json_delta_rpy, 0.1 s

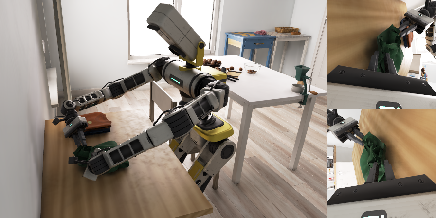R 547 -61 47, -7 83 -56, 61 -40 -68, 18. L 546 103 48, -4 -83 -56, -60 -43 68, 18. Base. Camera 743 1041 710, -44 -80 -41, -88 47 3

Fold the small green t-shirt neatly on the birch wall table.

{"right": {"position": {"x": -0.5, "y": -2.0, "z": 0.9}, "grip": 0.22}, "left": {"position": {"x": -0.9, "y": 1.8, "z": 0.3}, "grip": 0.22}}
